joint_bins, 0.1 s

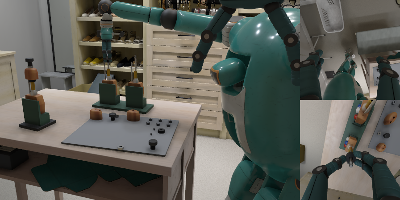R joints 88 72 -62 48 90 -99 -93, 546 -527 239, 0 0 -100, 4 100 0, 17, tips 0 -17 145, 12 16 146, -12 17 146. L joints 107 113 -67 111 -62 112 -7, 300 437 381, 0 0 -100, 82 -58 -1, 126, tips 0 75 145, 12 -74 147, -12 -74 147. Torso joints 473. Base. Camera 485 837 466, -10 -95 -31, -99 10 0

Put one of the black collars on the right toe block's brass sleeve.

125 128 129 129 128 131 129 4 128 128 128 128 128 128 128 128 128 128 128 128 128 128 128 128 255 128 128 128 128 128 128 128 128 128 128 128 128 128
